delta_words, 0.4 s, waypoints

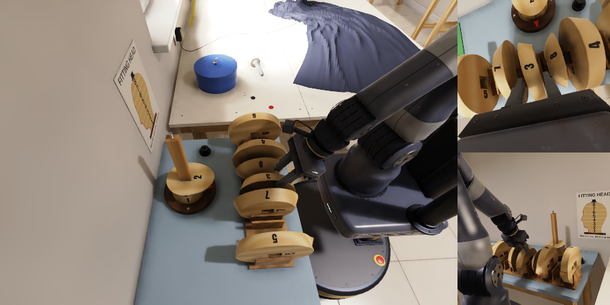R 122 509 316, -50 86 -4, -3 2 100, 40. Base. Camera 627, -3 79 61, 100 3 0

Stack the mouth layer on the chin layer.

R left 20 down 33 near 2 tipaway 0
